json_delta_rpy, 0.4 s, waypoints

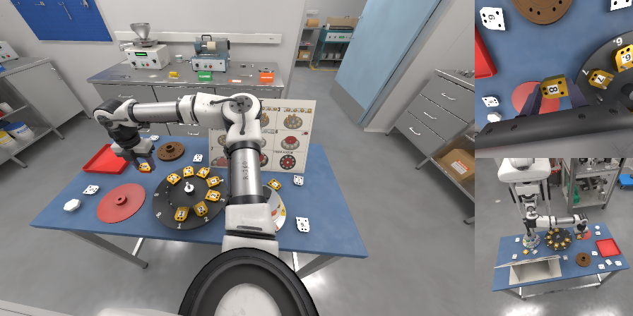R 592 411 96, 1 1 -100, 13 -99 -1, 46. Base. Head 8 46. Camera 250 12 553, 69 10 -72, 14 -99 0

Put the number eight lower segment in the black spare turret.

{"arm": {"position": {"x": -63.5, "y": -84.9, "z": 5.0}, "rotation": {"roll": -0.4, "pitch": 0.6, "yaw": 5.3}, "grip": 0.33}, "base": {"forward": -0.6, "left": 0.4, "turn_left": 0.0}}
